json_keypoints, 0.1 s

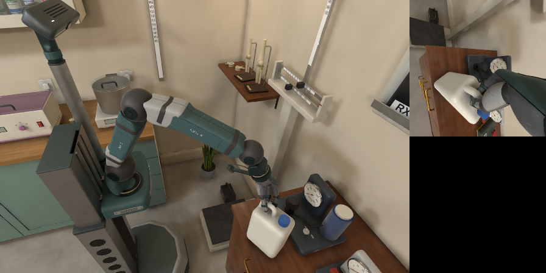R 539 -314 1071, -13 -57 -81, 86 34 -38, 1, tips 16 42 123, 21 52 125, 5 65 125. Camera 221 -652 1740, 21 73 -65, 96 -27 0
{"arm": {"points": [554.6, -245.7, 1168.2, 529.5, -317.5, 1074.8, 547.9, -310.1, 1066.6], "thumb": [15.5, 42.2, 123.4], "index": [21.1, 52.0, 125.0], "middle": [5.0, 65.4, 124.9]}}

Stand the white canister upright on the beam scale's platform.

{"arm": {"points": [564.0, -266.1, 1176.2, 538.8, -337.3, 1082.5, 556.2, -330.8, 1075.0], "thumb": [19.5, 72.8, 106.0], "index": [19.2, 30.2, 113.5], "middle": [4.8, 53.3, 120.3]}}
